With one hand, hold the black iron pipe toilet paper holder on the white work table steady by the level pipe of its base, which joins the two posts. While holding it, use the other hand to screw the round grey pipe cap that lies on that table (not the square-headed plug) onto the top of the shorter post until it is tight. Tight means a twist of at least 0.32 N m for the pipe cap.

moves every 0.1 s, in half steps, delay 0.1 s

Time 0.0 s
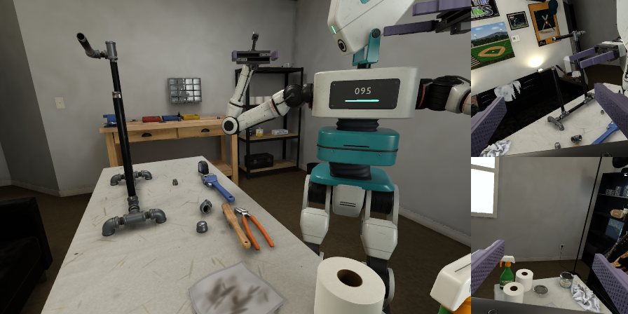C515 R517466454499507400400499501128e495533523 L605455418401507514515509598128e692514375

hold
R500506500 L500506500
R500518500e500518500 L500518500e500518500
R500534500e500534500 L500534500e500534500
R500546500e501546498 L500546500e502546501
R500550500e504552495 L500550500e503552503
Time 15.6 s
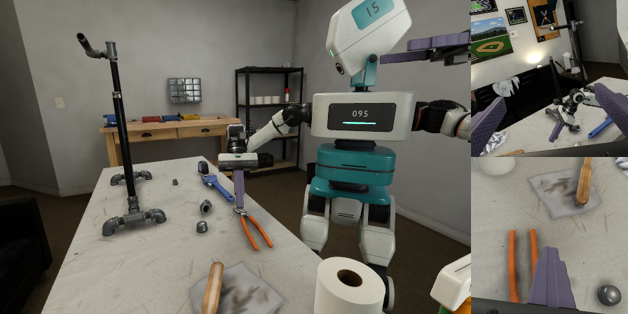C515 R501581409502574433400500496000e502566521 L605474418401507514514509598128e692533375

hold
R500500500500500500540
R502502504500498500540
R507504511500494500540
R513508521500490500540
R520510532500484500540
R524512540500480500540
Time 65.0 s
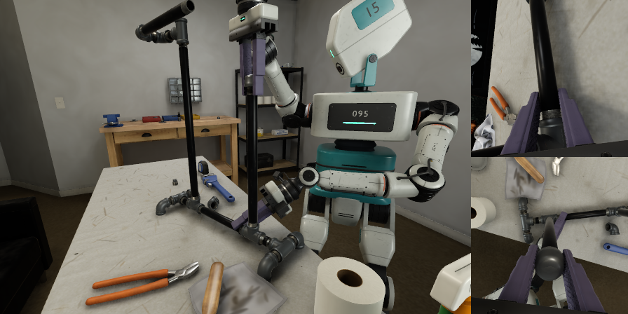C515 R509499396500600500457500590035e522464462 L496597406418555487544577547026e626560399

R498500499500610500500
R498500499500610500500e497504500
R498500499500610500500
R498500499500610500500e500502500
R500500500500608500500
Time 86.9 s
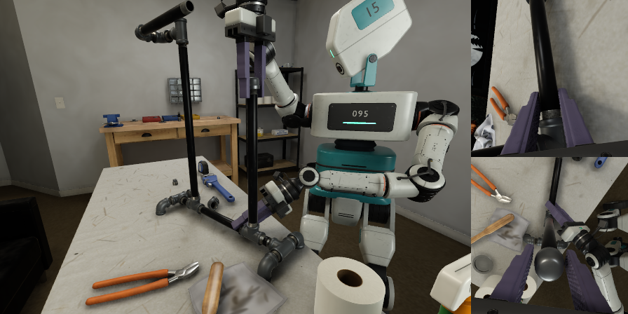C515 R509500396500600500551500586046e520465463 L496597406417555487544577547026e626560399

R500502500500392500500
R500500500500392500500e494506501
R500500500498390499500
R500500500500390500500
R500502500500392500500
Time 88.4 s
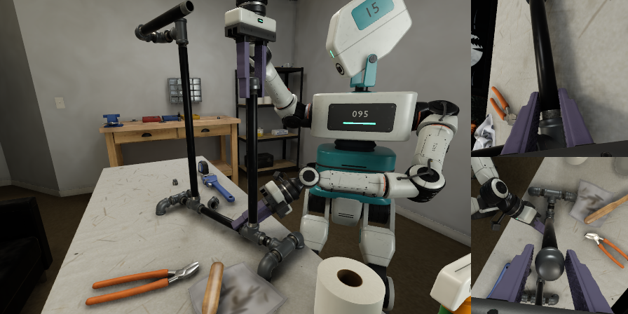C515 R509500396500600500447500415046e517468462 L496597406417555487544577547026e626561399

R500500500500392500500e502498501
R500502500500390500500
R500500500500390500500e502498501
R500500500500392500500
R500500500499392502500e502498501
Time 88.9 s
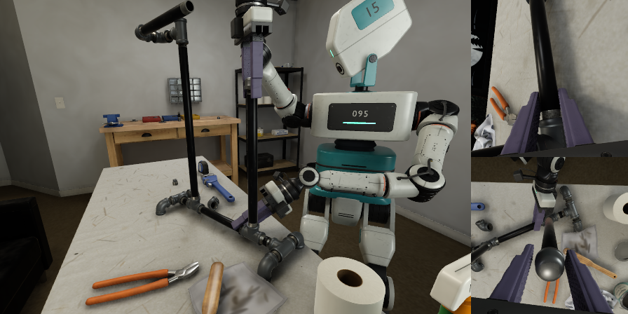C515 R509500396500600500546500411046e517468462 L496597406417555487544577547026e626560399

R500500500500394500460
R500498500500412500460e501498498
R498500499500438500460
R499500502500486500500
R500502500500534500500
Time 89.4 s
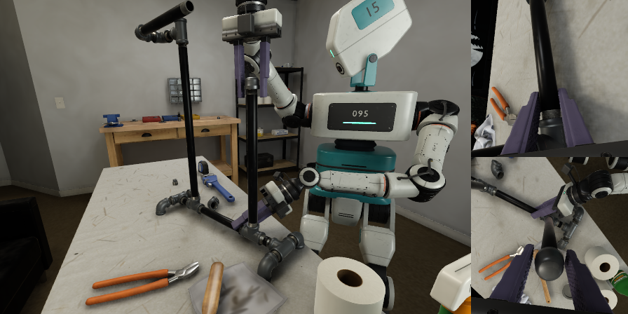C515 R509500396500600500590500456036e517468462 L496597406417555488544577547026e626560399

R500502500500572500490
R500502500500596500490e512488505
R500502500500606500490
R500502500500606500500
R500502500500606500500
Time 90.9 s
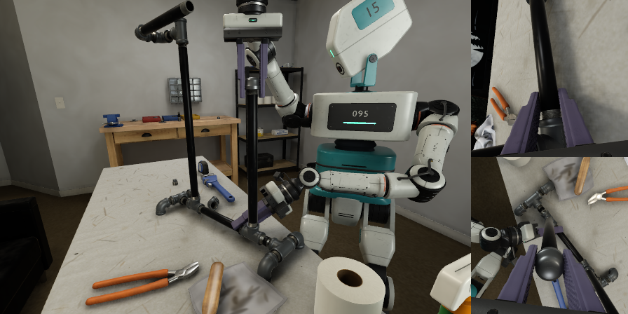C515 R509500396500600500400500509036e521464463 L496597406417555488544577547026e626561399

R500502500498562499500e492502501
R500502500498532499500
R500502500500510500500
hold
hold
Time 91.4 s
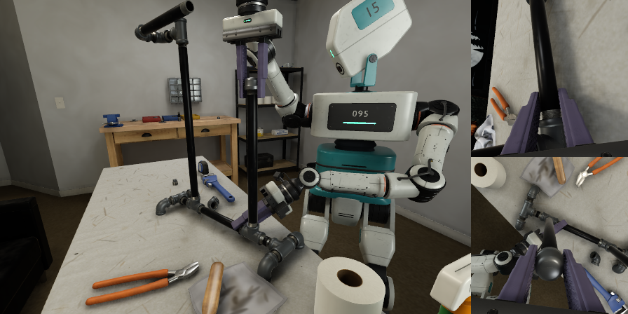C515 R509500396500600500411500546036e521464463 L496597406417555488544577547026e626561399

R500502500500514500500
R500502500500532500500
R500502500500544500500
R500502500500550500500
R500502500500554500500e496502502
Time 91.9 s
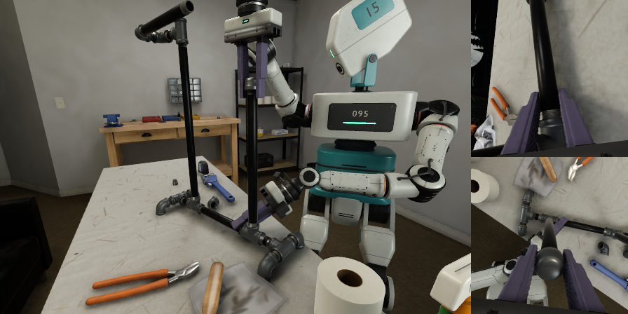C515 R509500396500600500430500571036e522463463 L496597406417555488544577546026e626561399

R500502500500554500500
R500502500498554499500
R500502500500554500500
R500502500500554500500
R500502500500556500500e494504501
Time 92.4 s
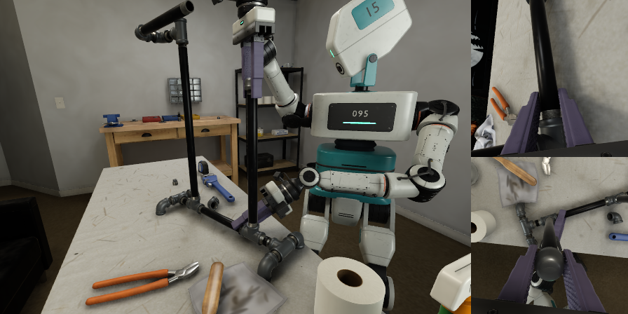C515 R509500396500600500469500595036e522463463 L496597406417555488544577546026e626561399

R500502500500556500500
R498502499500556500500
R498502499500556500500
R498500499500556500500e496504502
R500500500500556500500
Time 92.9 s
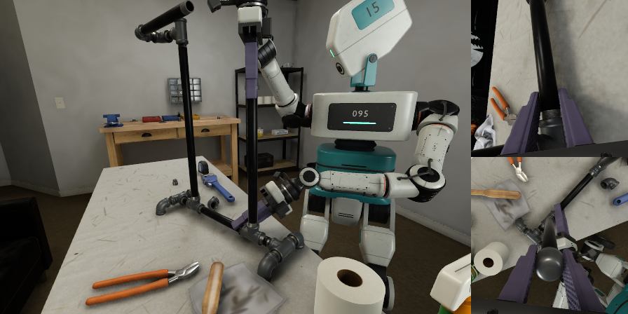C515 R509500396500600500525500597035e521464463 L496597406417555488544577546026e626561399

R500500500500558500500
R500500500500560500500
R497500500500558500500
R497500500500544500500e496504502
R500500500500528500500
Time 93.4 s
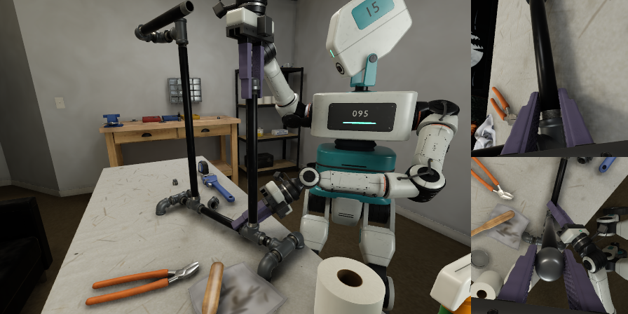C515 R509501396500600500564500576036e522463463 L496597406417555488544577546026e626561399

R500500500500522500500
R500500500500520500500
R500500500500520500500
R500500500500522500500
R500500500500534500500
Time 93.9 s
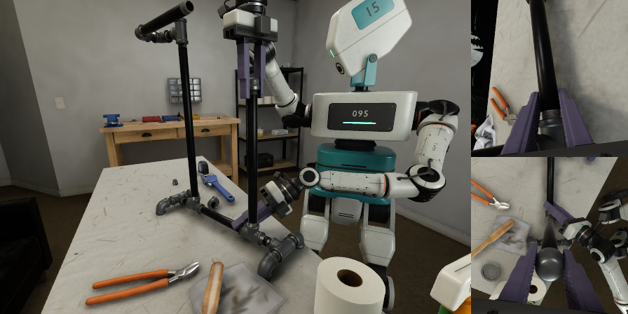C515 R509501396500600500579500561035e521463464 L496597406417555488544577546026e626560399

R500500500500550500500
R500500500500558500500
R500502500500556500500
R500500500500540500500
R500500500500522500500
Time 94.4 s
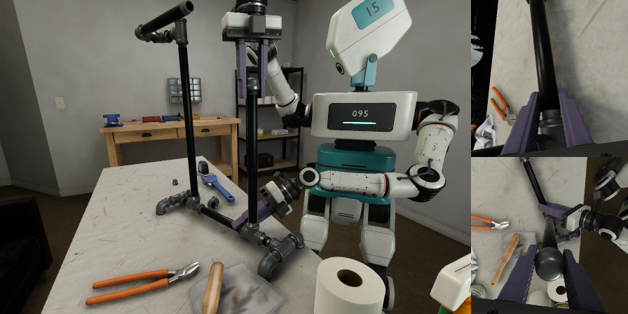C515 R509501396500600500598500521036e522463464 L496597406417555488544577546026e626560399

R500500500500514500500
R500500500500512500500
R500500500500512500500
R500500500500514500500
R500500500500512500500
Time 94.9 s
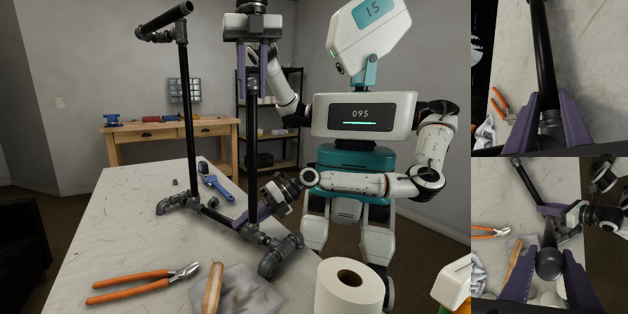C515 R509501396500600500599500512035e523462464 L496597406417555488544577547026e626560399

hold
hold
R499500502500504500511
hold
hold
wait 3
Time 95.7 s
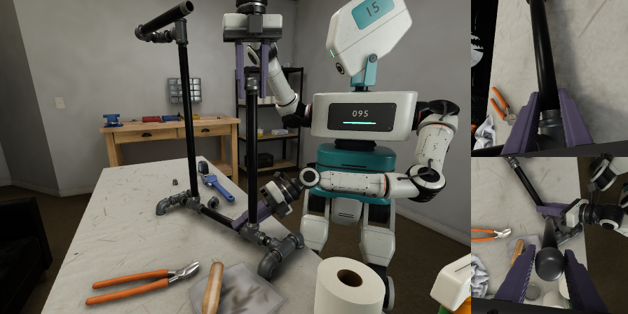C515 R509501396500600500600500509046e523462464 L496597406417555488544577547026e626561399

R501500498500488500500
R501500498500464500500
R498500499500438500500
R500500500500414500500
R500500500500400500500
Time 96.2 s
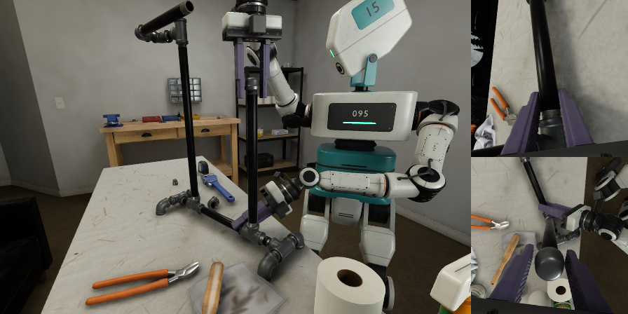C515 R509500396500600500590500543046e521464463 L496597406417555488544577547026e626561399

R500502500500396500500
R500500500500396500500
R500500500500396500500
R500500500500396500500
R500500500500394500500e496506499
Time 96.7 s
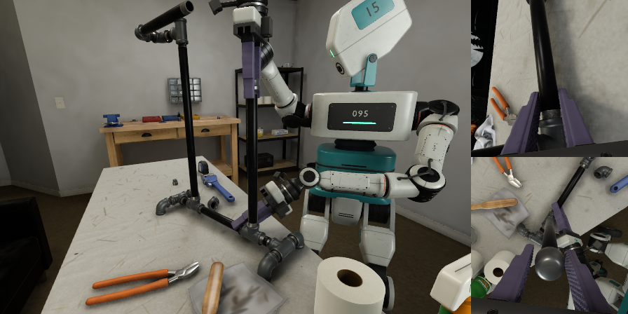C515 R509501396500600500514500599046e518466463 L496597406417555488544577547026e626561399

R500500500500394500500
R500500500500396500500
R497502500500396500500e496504499
R500500500500396500500
R500498500500408500460e500500500
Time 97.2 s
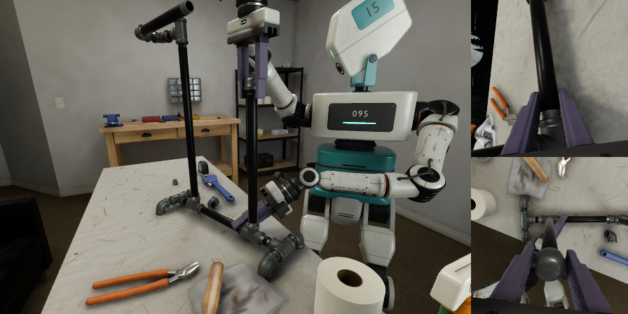C515 R509501396500600500424500565046e517468462 L496597406417555488544577547026e626561399

R500500500500428500460
R500500500500454500460
hold
R500502500500496500460
R500502500500500500490
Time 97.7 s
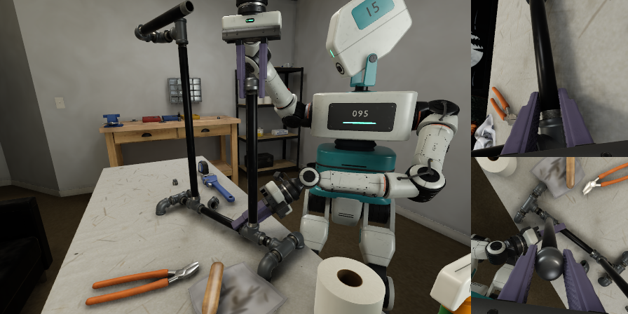C515 R509500396500600500403500524036e517468462 L496597406417555488544577546026e626560399

R500502500500500500490
R500502500500498500490
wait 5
R500502500500516500500
R500502500500536500500
R498502499500548500500e507492504
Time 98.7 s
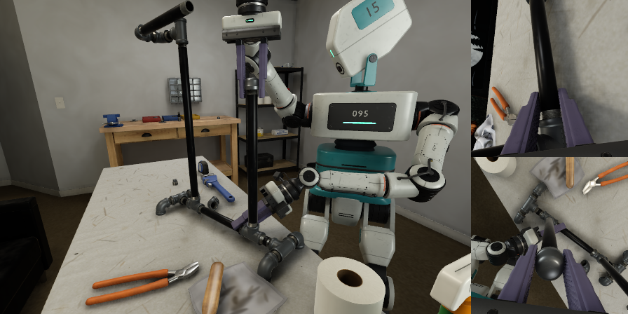C515 R509500396500600500405500532036e517468462 L496597406417555487544577547026e626560399

R498500499500550500500
R500500500500490500500 L500500500500500500500
hold
hold
R500500500500500500500
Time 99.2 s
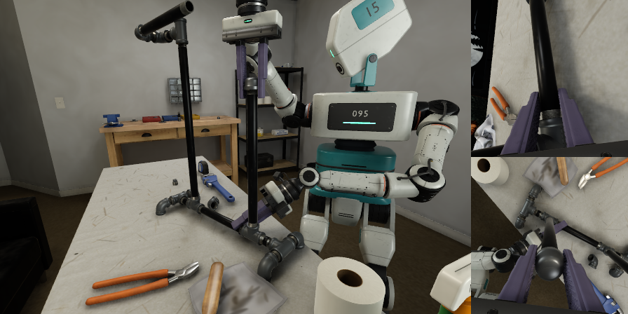C515 R509501396500600500408500540035e517467462 L496597406417555487544577547026e626560399

hold
R500500500500504500500
R500500500500516500500
R500500500500534500500
R500500500500550500500
R498500499500554500500
R498500499500550500500
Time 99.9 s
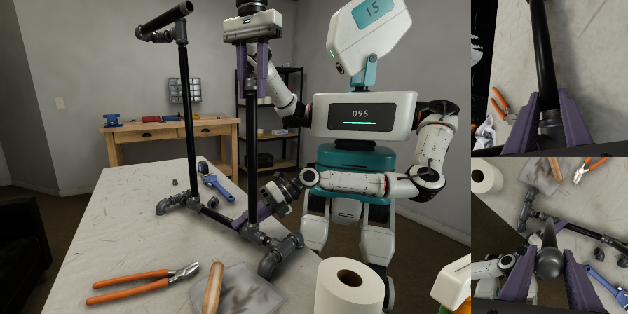C515 R509501396500600500421500562037e518467462 L496597406417555487544577546026e626561399

R500500500500540500500
R500500500500522500500
hold
hold
R500500500500502500537
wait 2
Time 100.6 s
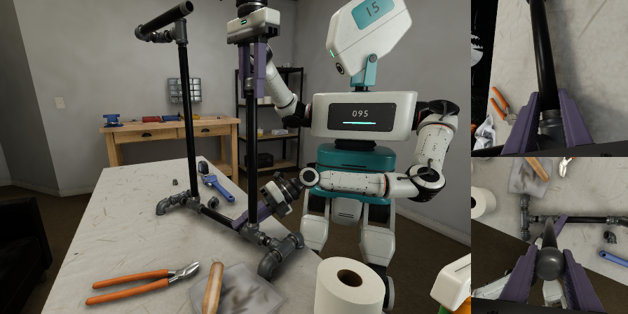C515 R509501396500600500437500578035e518466463 L496597406417555487544577547026e626561399

hold
hold
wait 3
R500500500500500500460
R500500500500500500460
R500500500500500500460
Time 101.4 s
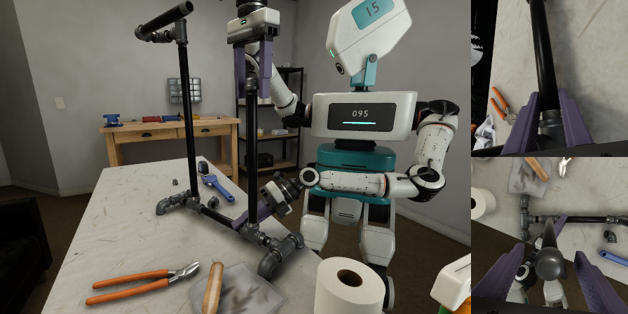C515 R509500396500600500438500578072e518466463 L496597406417555487544577547026e626561399

R500500500500500500460
R500500500500500500460
R500500500500500500465
hold
hold
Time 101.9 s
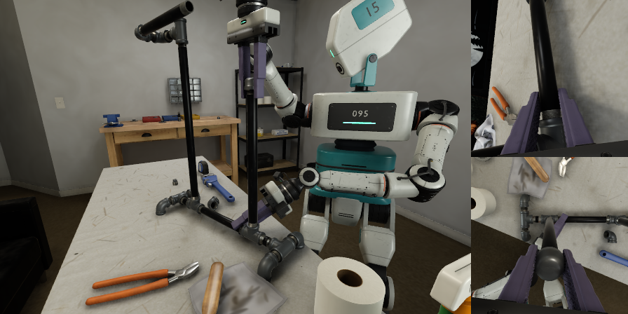C515 R509500396500600500438500578035e518466463 L496597406417555487544577547026e626561399

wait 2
R500500500500508500500
R500500500500520500500
R500500500500536500500
R500500500500492500500
hold
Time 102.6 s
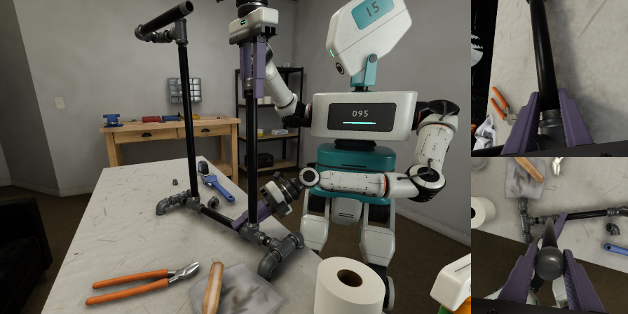C515 R509500396500600500443500582036e518466463 L496597406417555487544577547026e626561399

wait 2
R500500500
R500500500500504500500
R500500500500514500500
R498500499500530500500
R498500499500546500500
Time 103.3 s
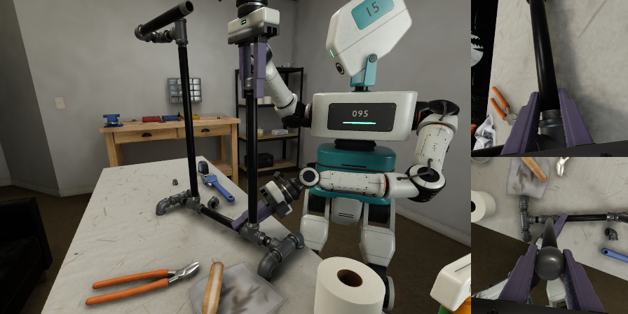C515 R509500396500600500443500582036e518467463 L496597406417555487544577547026e626561399

R500500500500552500500
R500500500500552500500
R500500500500546500500
R500500500500536500500
R500500500500522500500
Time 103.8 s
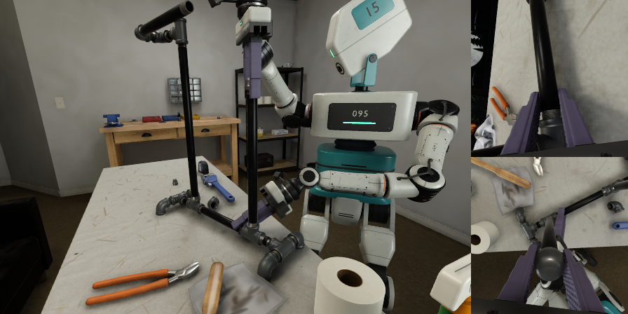C515 R509500396500600500483500599035e519466463 L496597406417555487544577546026e626561399

hold
hold
R500500500500504500537
hold
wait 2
R500500500500504500500
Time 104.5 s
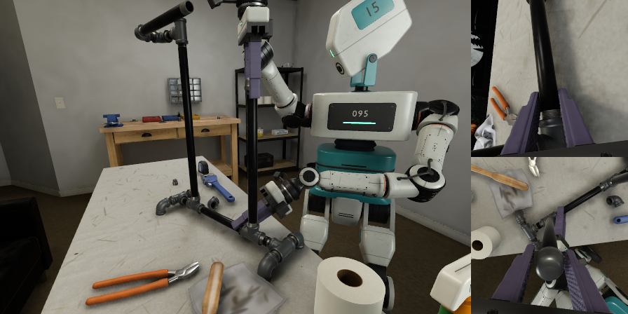C515 R509501396500600500489500599064e519466463 L496597406417555487544577547026e626561399

hold
L500500500500500500514
R498496499496500502500 L500498500499500502500
R498490499491500505500
R500478500485500509500 L500498500499500502500
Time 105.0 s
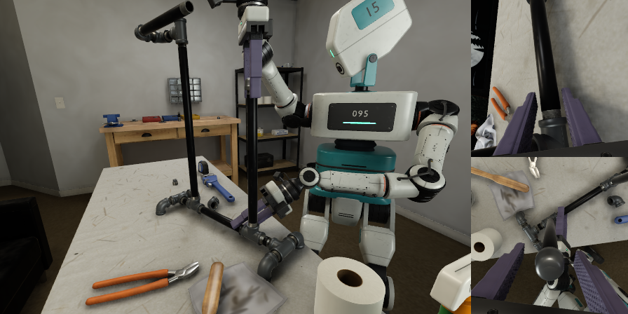C515 R509500396498600497490503599072e518465465 L496597406417554487543577546040e626561399

R503468503482500509496e499478546
R506460508478498511500 L506498499
R510460516478492511490 L513492500
R518476528485482509500 L523484503
R528500538494470508493 L533476507
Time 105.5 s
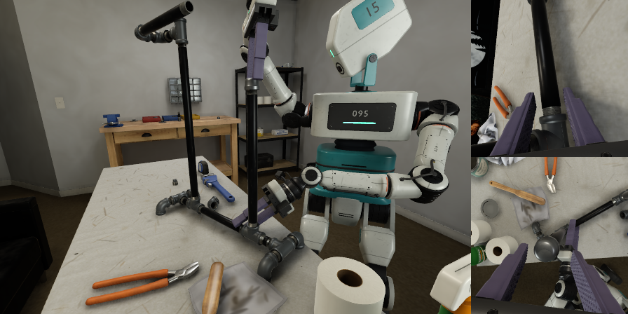C515 R511491398490597480485518597062e517460477 L498595406417554487543578546040e627561399

R541530551501458506500 L551468508
R548556565509448505493e450532552 L564458511
R551568567512444505500e449542541 L573450508
R551572567513442506494e457540537 L578446502500498500500
R554574570513440506500e464536535 L577442491500494500500
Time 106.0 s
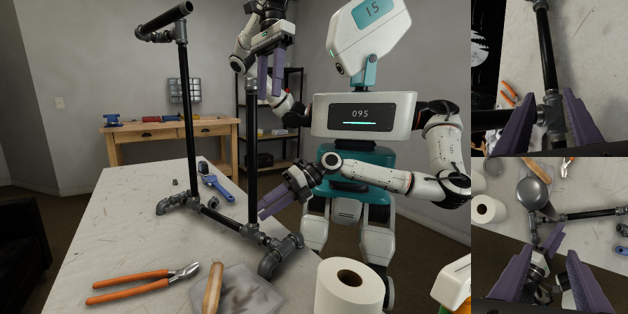C515 R524505416494598480438512578043e505467495 L517583407417553486542578546040e642561389

R553574572515440504496e469534529 L573442477500492500500
R548574568515440504500e474532522 L569440461500490500500
R543574561513442506500 L564440447501486498500
R526576547512444510500 L561440439501484498500
R504580529510446516500 L562440434500484500500
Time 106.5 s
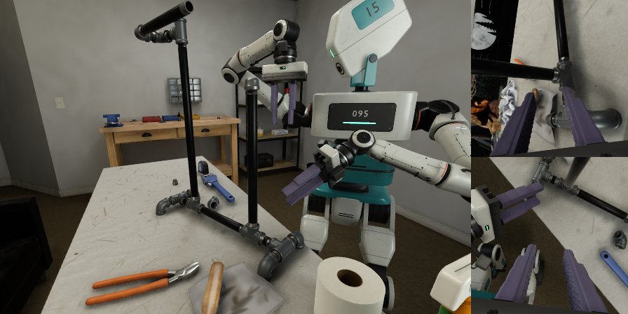C515 R536526433495599489406499533039e497476500 L536566396419554477537578551040e655555381

R479584506508450522500 L561442431500484500500
R459586487505452525500e486522486 L561446431498484499500
R445588473503452528500 L563456430498482499500
R439588468503452531500 L564468425500480500500
R437588466502454533500 L566482420500478500500
